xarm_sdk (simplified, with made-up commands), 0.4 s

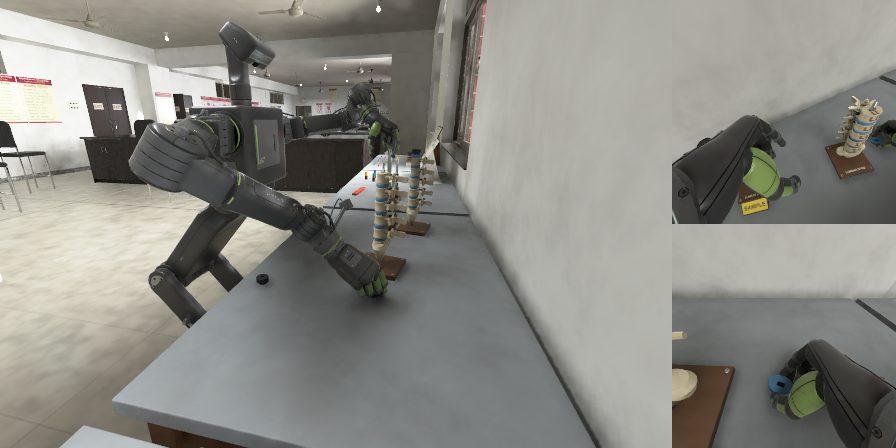R 485 -283 15, 24 41 -88, 86 -50 0, 15, tips 15 25 124, 15 66 125, 6 44 68, -10 40 61, -21 40 55. L 455 73 291, -3 -41 -91, -100 8 0, 32, tips 15 -14 124, 15 -79 125, 7 -44 74, -10 -40 66, -22 -40 59. Base. Camera 565 -941 391, -24 92 -31, 97 25 -1
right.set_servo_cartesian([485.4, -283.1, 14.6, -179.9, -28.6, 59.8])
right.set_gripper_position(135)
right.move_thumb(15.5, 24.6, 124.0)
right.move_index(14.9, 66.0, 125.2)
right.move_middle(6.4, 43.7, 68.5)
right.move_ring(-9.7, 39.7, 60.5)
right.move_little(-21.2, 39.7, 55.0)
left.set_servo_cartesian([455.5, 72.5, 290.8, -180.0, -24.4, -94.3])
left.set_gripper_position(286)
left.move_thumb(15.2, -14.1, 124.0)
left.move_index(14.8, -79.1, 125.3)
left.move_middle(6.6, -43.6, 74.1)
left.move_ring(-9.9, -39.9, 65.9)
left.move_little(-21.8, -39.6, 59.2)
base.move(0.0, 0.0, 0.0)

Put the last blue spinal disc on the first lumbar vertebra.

right.set_servo_cartesian([485.2, -282.1, 50.0, -179.7, -28.5, 60.1])
right.set_gripper_position(1)
right.move_thumb(16.0, 32.4, 122.4)
right.move_index(16.4, 59.5, 123.9)
right.move_middle(6.4, 43.7, 64.0)
right.move_ring(-9.7, 41.1, 56.7)
right.move_little(-21.2, 40.8, 52.8)
left.set_servo_cartesian([455.8, 72.4, 290.6, -180.0, -24.4, -94.3])
left.set_gripper_position(289)
left.move_thumb(15.2, -13.8, 124.6)
left.move_index(14.8, -79.2, 125.3)
left.move_middle(6.7, -43.6, 74.3)
left.move_ring(-9.9, -40.3, 65.6)
left.move_little(-21.7, -39.6, 59.2)
base.move(0.0, -0.1, 0.0)
